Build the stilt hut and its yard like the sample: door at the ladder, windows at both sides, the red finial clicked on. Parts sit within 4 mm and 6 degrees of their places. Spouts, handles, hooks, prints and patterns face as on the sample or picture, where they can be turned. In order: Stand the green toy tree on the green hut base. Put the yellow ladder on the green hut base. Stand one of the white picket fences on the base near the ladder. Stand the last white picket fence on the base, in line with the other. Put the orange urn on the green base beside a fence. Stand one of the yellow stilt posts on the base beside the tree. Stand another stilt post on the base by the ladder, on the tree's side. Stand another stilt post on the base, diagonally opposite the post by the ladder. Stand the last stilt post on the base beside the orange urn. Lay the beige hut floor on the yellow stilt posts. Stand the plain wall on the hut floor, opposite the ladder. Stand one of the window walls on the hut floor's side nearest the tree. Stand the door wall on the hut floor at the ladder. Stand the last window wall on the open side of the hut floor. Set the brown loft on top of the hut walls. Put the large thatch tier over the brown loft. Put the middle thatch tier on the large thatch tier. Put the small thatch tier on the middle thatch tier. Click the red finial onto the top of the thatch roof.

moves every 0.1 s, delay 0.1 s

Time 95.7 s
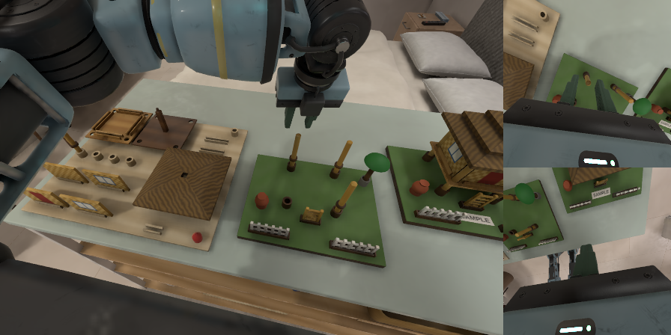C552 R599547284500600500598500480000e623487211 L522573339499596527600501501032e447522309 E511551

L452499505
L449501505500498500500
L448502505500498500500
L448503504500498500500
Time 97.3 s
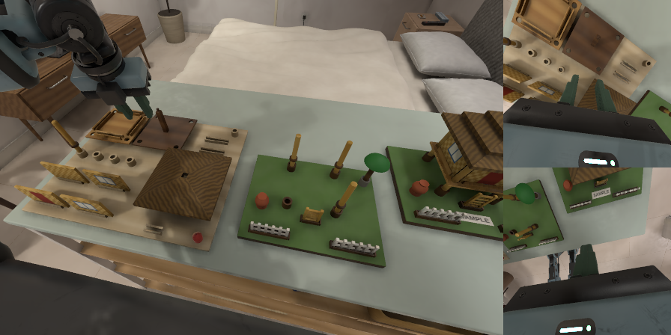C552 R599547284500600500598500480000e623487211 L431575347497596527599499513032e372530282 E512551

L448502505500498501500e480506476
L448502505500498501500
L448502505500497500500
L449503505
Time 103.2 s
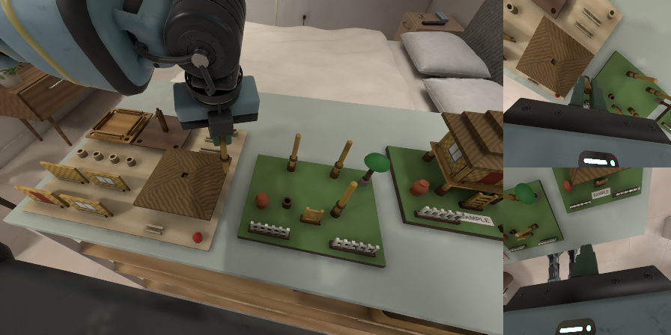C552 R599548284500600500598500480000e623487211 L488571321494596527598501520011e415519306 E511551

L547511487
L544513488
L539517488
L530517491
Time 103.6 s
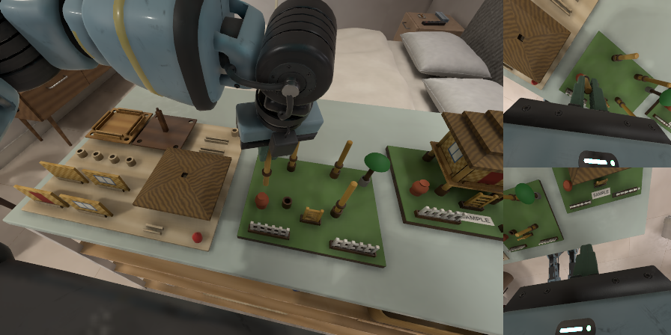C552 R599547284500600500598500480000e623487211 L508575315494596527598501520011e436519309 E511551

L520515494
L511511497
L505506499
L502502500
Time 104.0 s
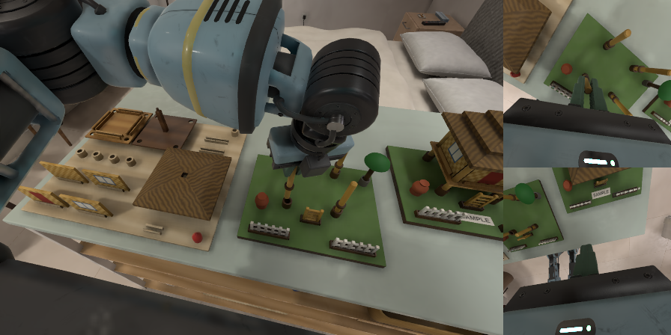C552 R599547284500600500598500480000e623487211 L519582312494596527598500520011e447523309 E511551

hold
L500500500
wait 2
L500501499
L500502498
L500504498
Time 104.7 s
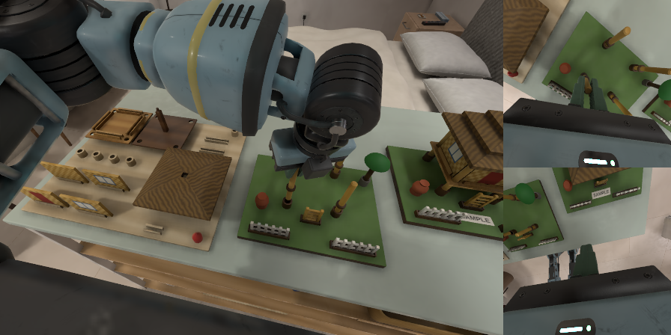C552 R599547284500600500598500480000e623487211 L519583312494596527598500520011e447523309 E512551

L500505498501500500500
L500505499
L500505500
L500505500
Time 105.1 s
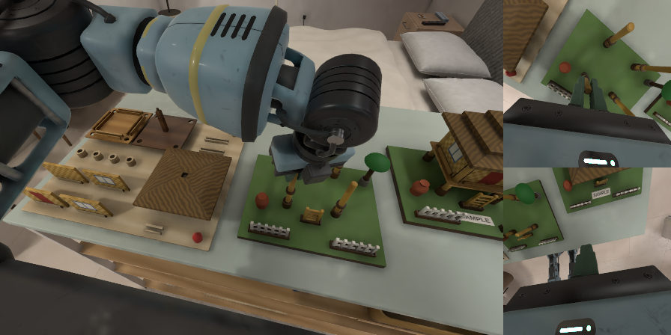C552 R599547284500600500598500480000e623487211 L519584312494596528598500520011e447524309 E512551

L500505500
L500505500
L500505500
L500505500
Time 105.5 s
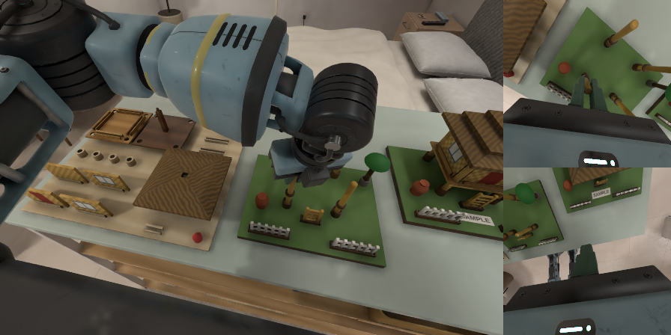C552 R599547284500600500598500480000e623487211 L519587312494596528598500520011e447525309 E511551

L500505500
L500505500
L500505500
L500504499
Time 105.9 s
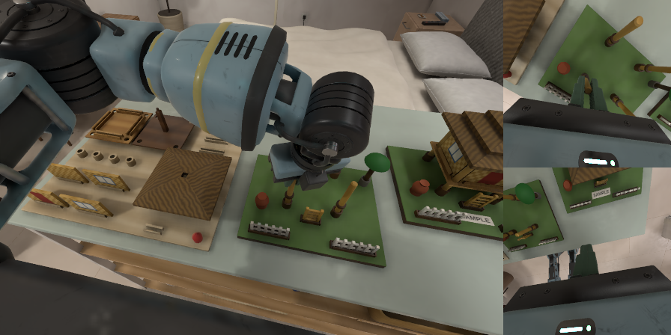C552 R599547284500600500598500480000e623487211 L519589312494596528598500520011e447526309 E511551

L500503499
L500500500
hold
hold
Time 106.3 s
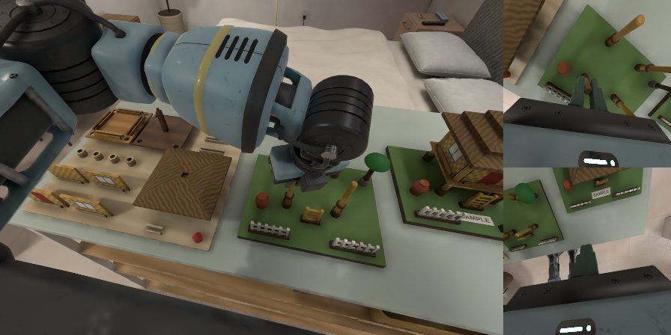C552 R599547284500600500598500480000e623487211 L519589312494596528598500520011e447526309 E512551

hold
hold
hold
L500500500500500500517
hold
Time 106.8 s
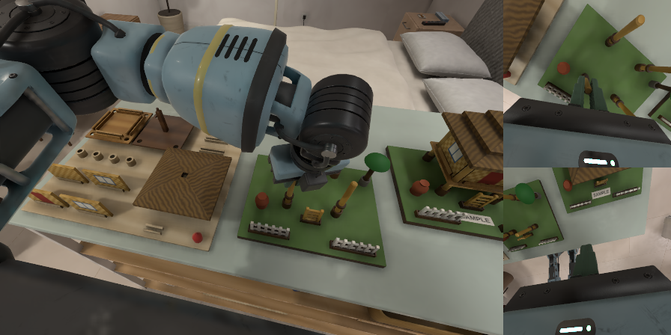C552 R599547284500600500598500480000e623487211 L519589312494596528598500520011e447526309 E512551

hold
hold
hold
hold
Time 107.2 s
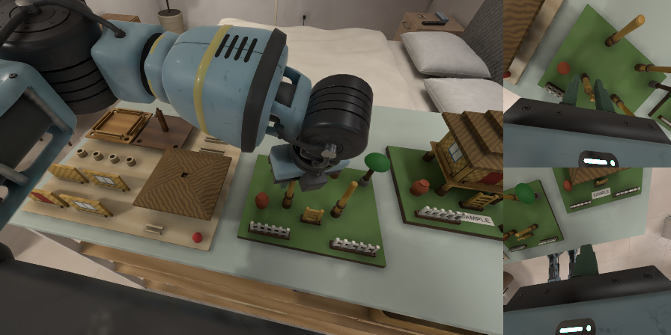C552 R599547284500600500598500480000e623487211 L519589312494596528598500520028e447526309 E512551

hold
hold
hold
L500492500
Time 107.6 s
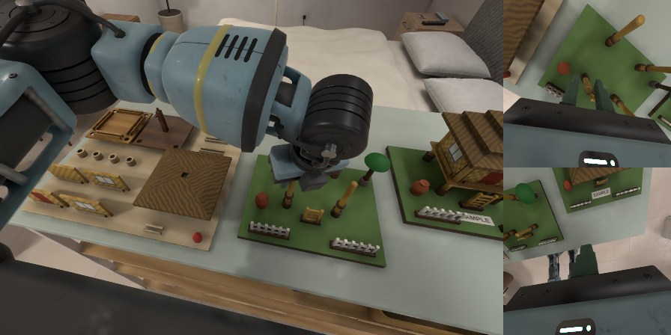C552 R599547284500600500598500480000e623487211 L519589312494596528598500520028e447526309 E512551

L500483500
L500475500
L499471501500500501506
L494472503499499500500
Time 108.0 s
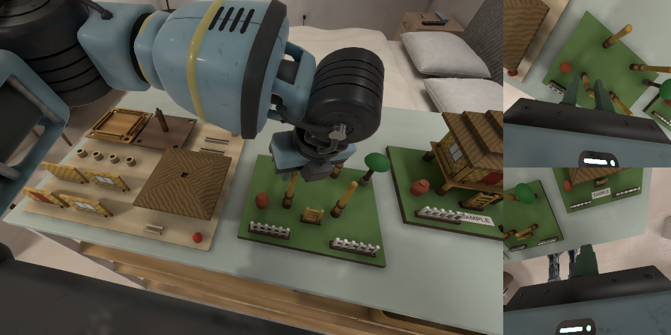C552 R599547284500600500598500480000e623487211 L519579312494596528598501520034e447521309 E512551

L486477506499496499500
L473490512499492499500
L462501517498490498500
L455509519497488498500
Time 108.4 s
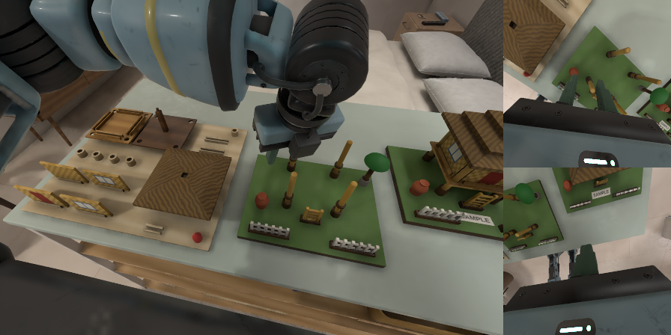C552 R599547284500600500598500480000e623487211 L510574315493596526596499528034e440519309 E512551

L452511520498487498500
L453512520498487498500e454509496
L453512520497487498500e456508493
L453512521497487498500e457509491
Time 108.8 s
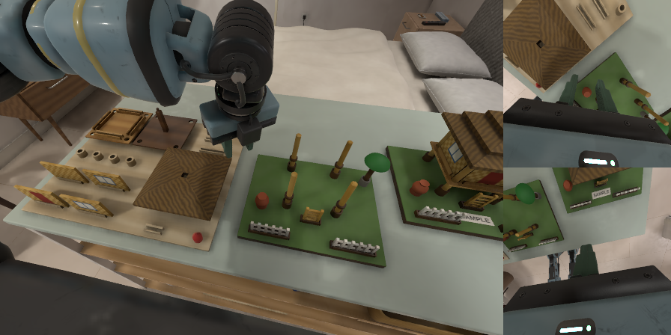C552 R599547284500600500598500480000e623487211 L489579324492597521589497546034e420523308 E512551

L453512520498488498500e459510489
L452511520498488498500e460510486
L453511520498487498500e463509485
L453511521498487498500
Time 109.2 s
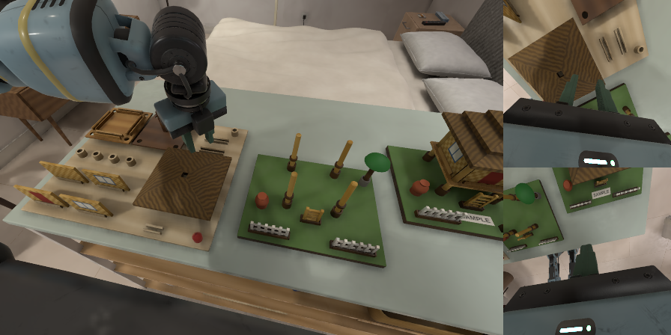C552 R599547284500600500598500480000e623487211 L468584333492598515578496563034e401528303 E511551

L453512521497487498500
L453511521498487498500
L453511520498487498500
L453511520498487498500
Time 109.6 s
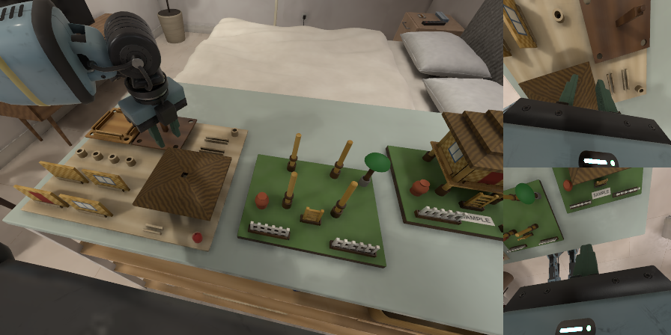C552 R599547284500600500598500480000e623487211 L445589343493599510562496579034e385533295 E512551

L454512520498488498500
L454512521498488498500e486503488
L453511521498487498500
L453511521498487498500
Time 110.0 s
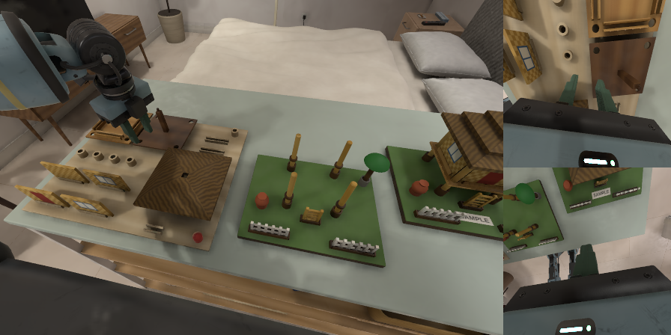C552 R599548285500600500598500480000e623488211 L427594351495600506547497588034e380536291 E511551

L454512519498487498500
L455511519498488498500
L458510518498489498500
L467508515499491498500
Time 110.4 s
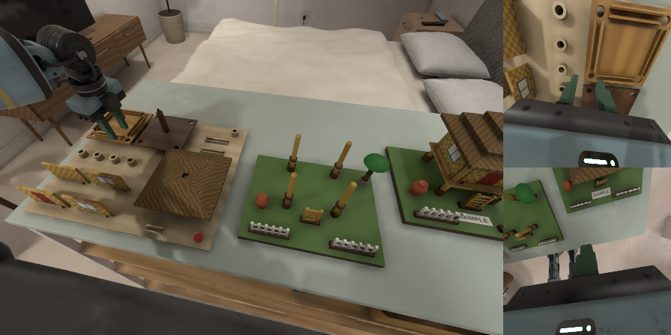C552 R599548285500600500598500480000e623487212 L406600360498600501530500595034e378539289 E511551

L476505512499493499500
L485504507499496500500
L492502504500498500500
hold
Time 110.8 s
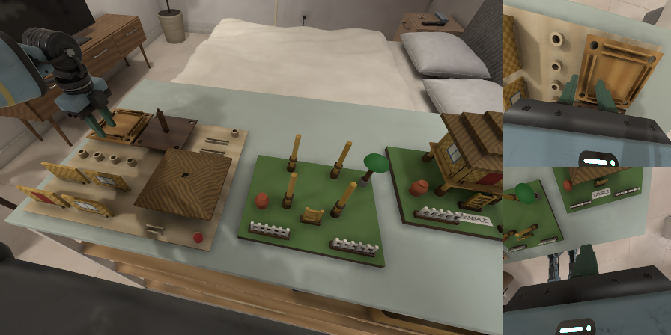C552 R599548285500600500598500480000e623487211 L397602364500600499521501598034e379540290 E512551

hold
hold
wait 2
Re499507499 L499505499500499500500e498507499
L499511498
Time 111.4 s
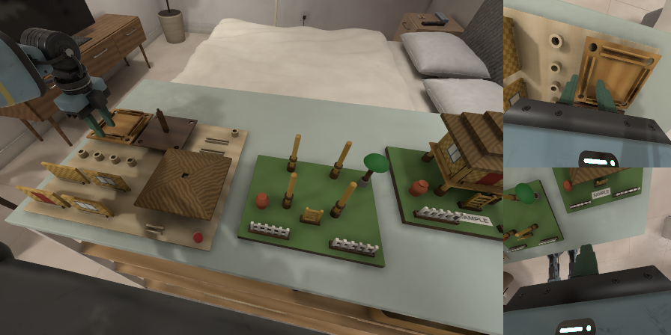C552 R599548285500600500598500480000e623487212 L397602364500600500521500598034e379540290 E511551

L499512498
L501508500
hold
L500502500
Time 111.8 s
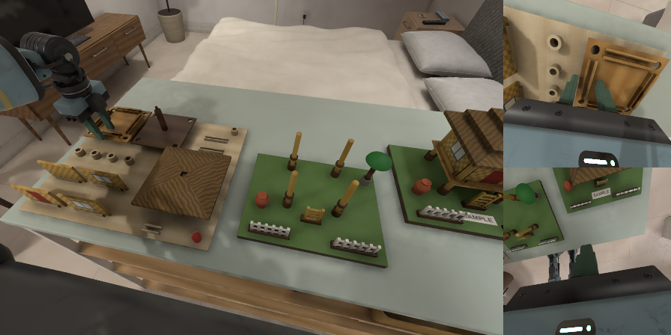C552 R599546284500600500598500480000e623487211 L396605363500600499520501598034e378541289 E512551

hold
L500500500500500500466
hold
hold
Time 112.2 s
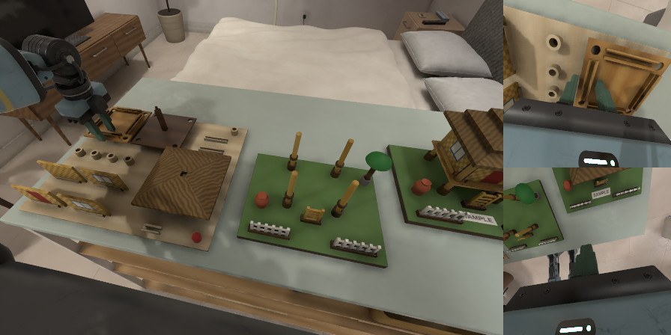C552 R599546284500600500598500480000e623487211 L396605363500600500520500598027e378541289 E511551

hold
hold
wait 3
L500493500
L501484500
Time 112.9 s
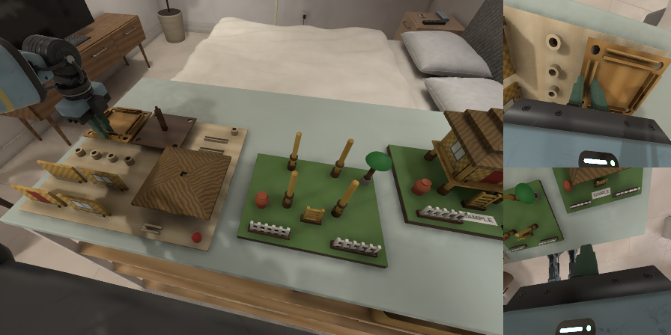C552 R599546284500600500598500480000e623487210 L396604363500600499520501598014e378541289 E511551

L503478499
L507475497
L514472494
L522470492
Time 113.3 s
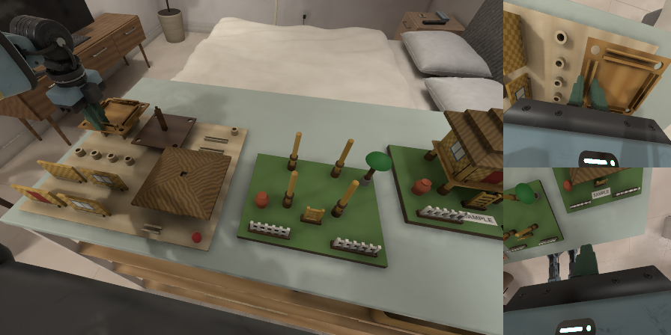C552 R599546284500600500598500480000e623487211 L399595362500600500520500598014e378538289 E511551

L531469488
L537470485
L542475483
L545482482e507490506
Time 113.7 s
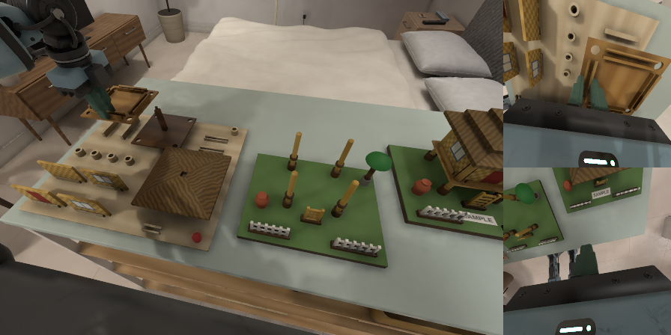C552 R599546284500600500598500480000e623487211 L413581356500600500520500598014e378534288 E511551

L546489481
L547494481
L549496481
L548497480
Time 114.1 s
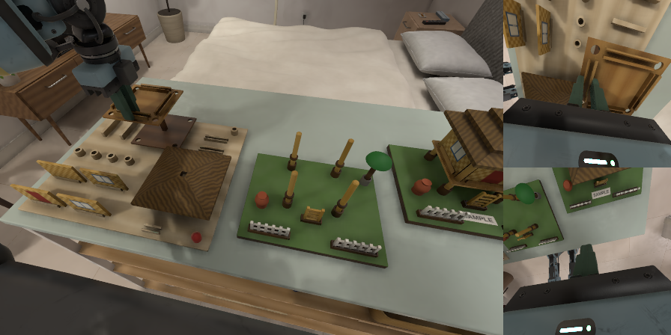C552 R599546284500600500598500480000e623487210 L433577348499600500520501598014e382531291 E511551

L548497480e517494512
L548497480e520492513
L548496481
L548497480
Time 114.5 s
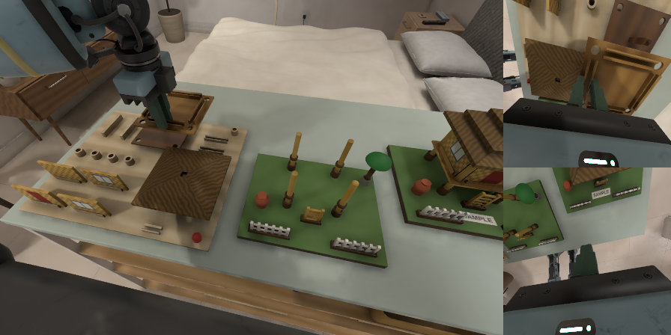C552 R599546284500600500598500480000e623487211 L457576338499600499520501598014e393528299 E512551

L548497480
L547496481
L548496480
L548497480e536493512
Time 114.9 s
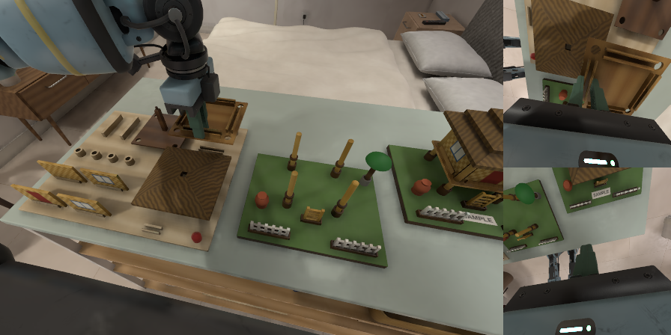C552 R599546284500600500598500480000e623487211 L476574331499600499520501598014e403527304 E512551

L548497480e538492509
L548496481e540492508
L547498481
L548498480
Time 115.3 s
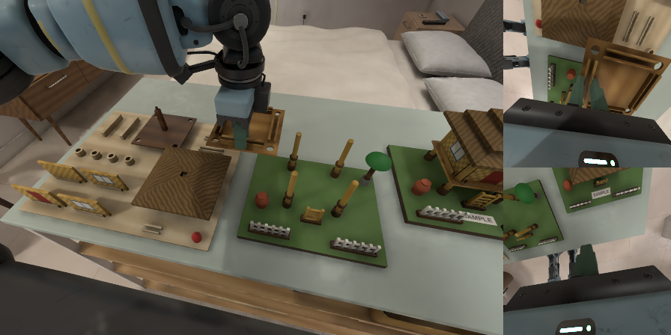C552 R599546284500600500598500480000e623487211 L497573322499600499520501598014e420524308 E511551

L548500480
L548501481
L546503482
L542504483
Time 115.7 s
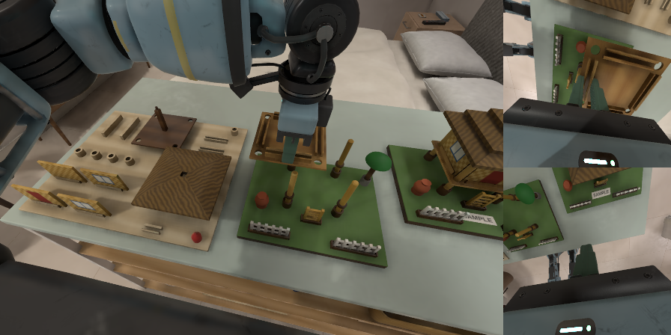C552 R599546284500600500598500480000e623487211 L520573313499600499520501598014e445523309 E511551

L534505486
L524505490
L514504494
L507502497
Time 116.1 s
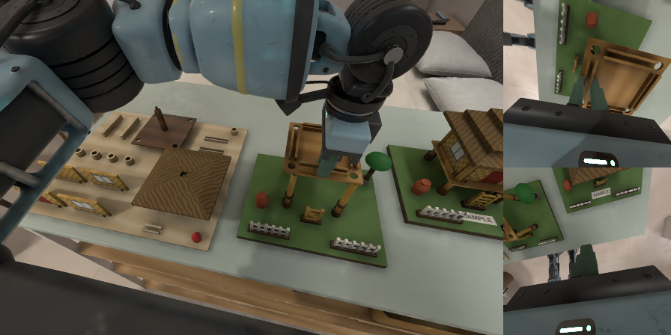C552 R599546284500600500598500480000e623487211 L531575308499600499520501598014e455524307 E512551

L503501499
hold
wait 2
L499499500501499500500
hold
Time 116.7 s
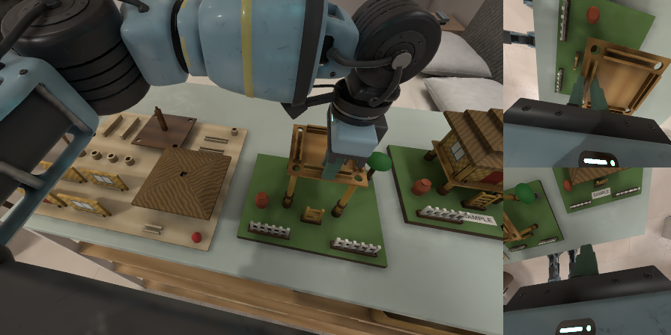C552 R599546284500600500598500480000e623487211 L533576308499600499520501598014e457525307 E511551

L500500500500500500500
hold
hold
hold
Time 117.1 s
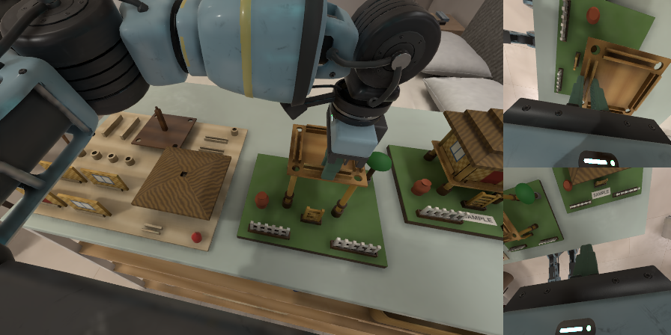C552 R599546284500600500598500480000e623487211 L533576308499600500519501598014e456524307 E511551

L500502499500501500500
L499504499
L499505499500501499500
L500505500
L500505500
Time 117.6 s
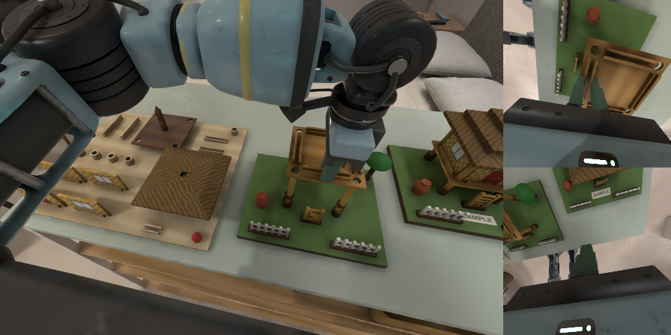C552 R599546284500600500598500480000e623487211 L532577307500600499521501598014e456525307 E511551

L500505500
L500505500
L500505500
L500505500
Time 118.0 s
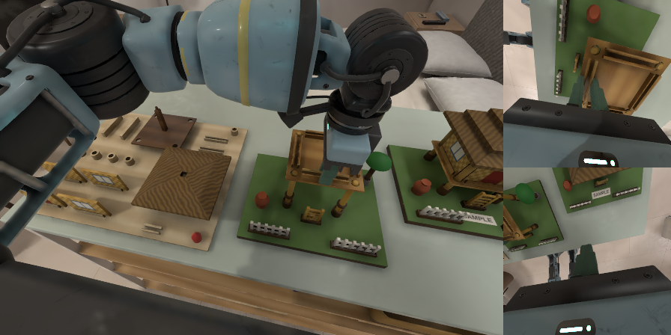C552 R599546284500600500598500480000e623487211 L532580307500600499521501598014e456527308 E511551

L500505500
L500505500
L500505500
L500505500
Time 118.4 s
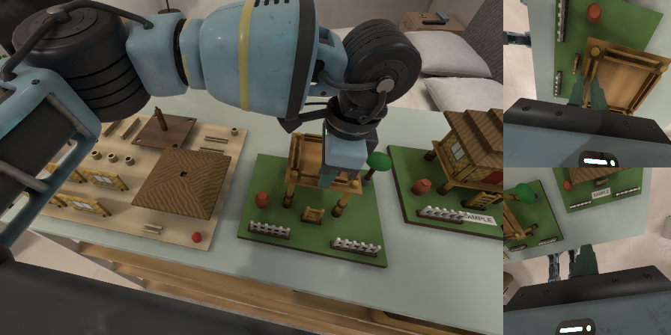C552 R599546284500600500598500480000e623487211 L532582307500600499521501598014e456528308 E511551

L500505500
L500505500
L500505499e500499500
L500505499
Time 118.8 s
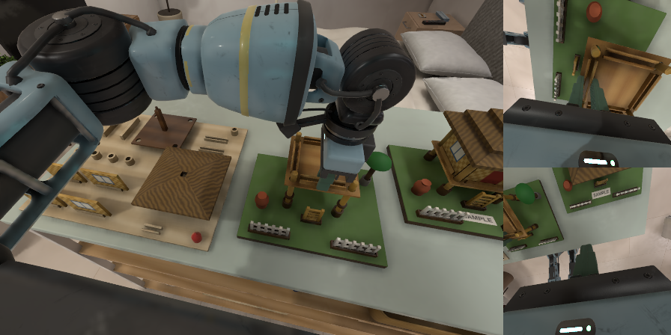C552 R599546284500600500598500480000e623487211 L532585307500600499521501598014e456529308 E512551

L500505500
L500505500
L500505500
L500505500
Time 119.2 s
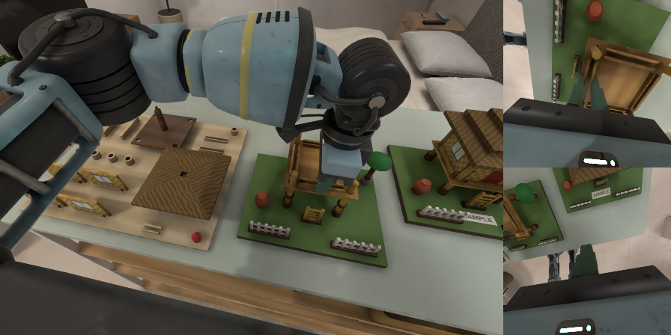C552 R599546284500600500598500480000e623487211 L532587307500600499521501598014e456529308 E511551

L500505500
L500505500
L500505500
L500505500
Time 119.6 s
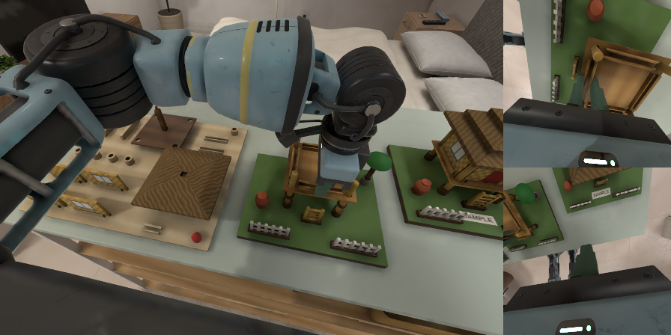C552 R599546284500600500598500480000e623487211 L532589307500600499521501598014e456531308 E512551

L500505500
L500505500
L500505500
L500505500
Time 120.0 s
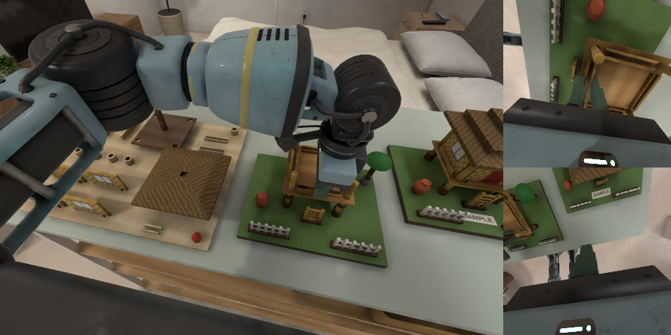C552 R599546284500600500598500480000e623487211 L532591307500600499521501598014e456532308 E512551

L500505500
L500505500
L500505500
L500505500
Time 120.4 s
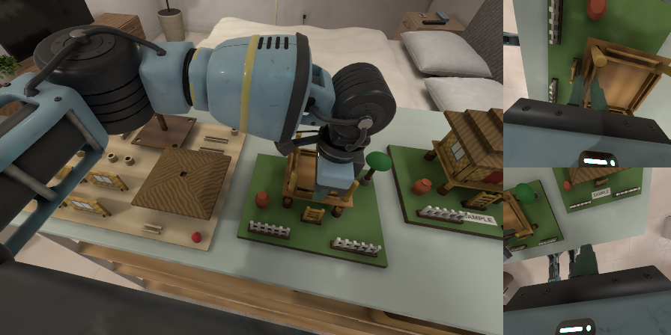C552 R599546284500600500598500480000e623487211 L532594307500600499521501598014e456533308 E512551

L500505500
L500505500
L500505500
L500500500
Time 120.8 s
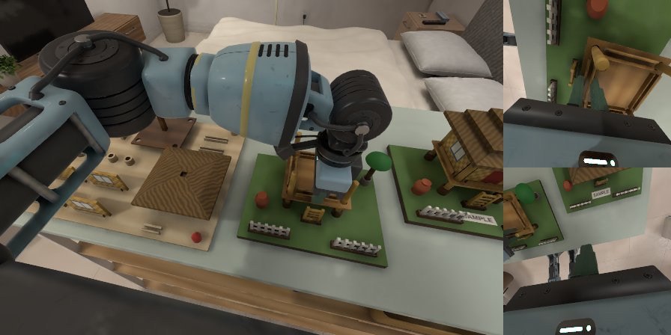C552 R599546284500600500598500480000e623487211 L532596307500600499521501598014e456534308 E511551

hold
hold
hold
hold
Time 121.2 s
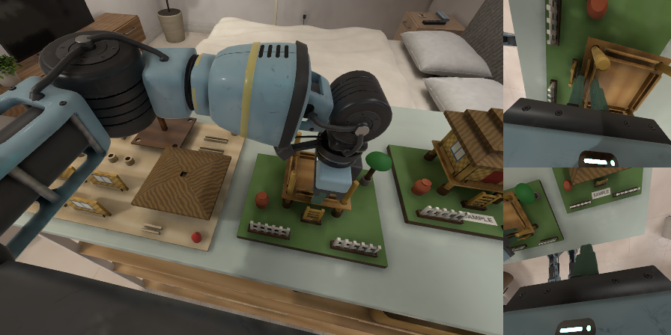C552 R599546284500600500598500480000e623487211 L532596307500600499521501598014e456534308 E512551

hold
L500500500500500500517
hold
hold
hold
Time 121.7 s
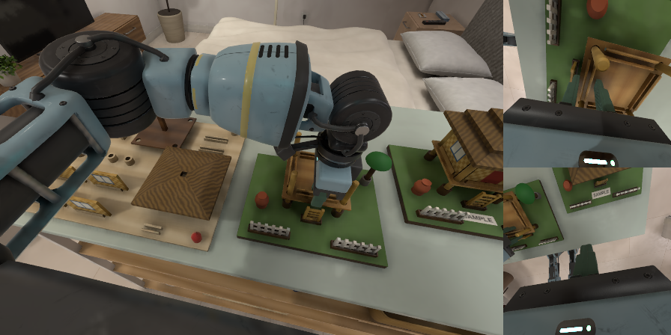C552 R599546284500600500598500480000e623487211 L532596307500600499520501598031e456534308 E512551

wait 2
L500491500
L500482500
L501475501
L500471501500500500495
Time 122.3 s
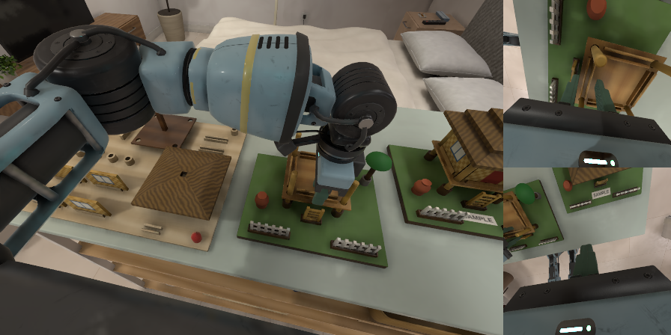C552 R599546284500600500598500480000e623487210 L532592307500600499521501598031e456532308 E511551

L495470501
L488471502
L474477504500500501500
L460483506500500502500
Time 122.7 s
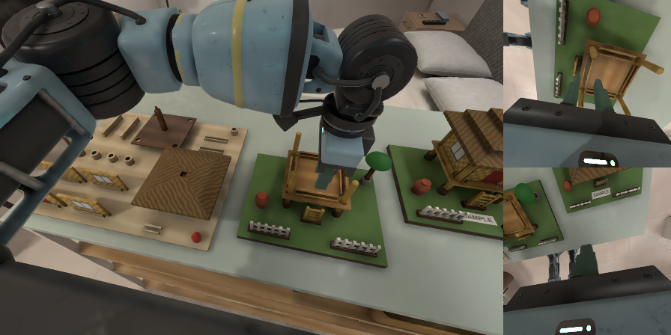C552 R599546284500600500598500480000e623487211 L529578308500600500521500598026e450525308 E512551

L451491508
L447497508500500502500
L447503508500500502500
L447506508500500502500e451501496
